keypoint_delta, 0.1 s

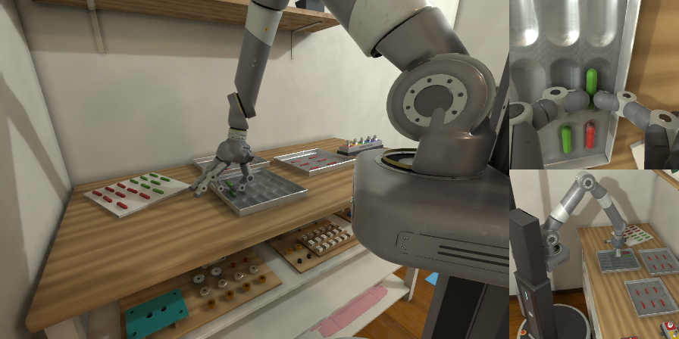R -96 315 710, -20 97 -11, -85 -23 -48, 4, tips 0 -18 158, 30 114 165, 0 9 161, -30 113 167. Base. Camera 332, -1 32 95, 100 3 0

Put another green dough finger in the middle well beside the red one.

R498500500496499497504501501t500499500i500501500m500499500r500501500 B500500500
